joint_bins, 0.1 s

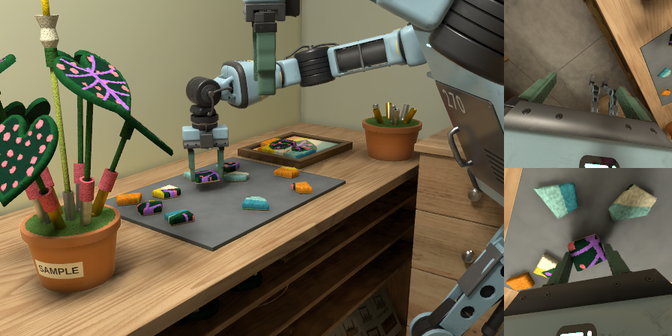R joints 98 36 -80 62 -103 83 108, 624 -317 52, 0 0 -100, -99 -13 0, 59. L joints 129 48 -74 90 100 -115 45, 512 304 374, 0 -1 -100, 0 -100 1, 110. Torso joints 412. Base. Camera 553 1019 470, -3 -96 -29, -100 4 -2

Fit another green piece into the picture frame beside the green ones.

129 128 128 129 128 129 128 129 128 128 128 128 128 128 128 255 128 128 128 128
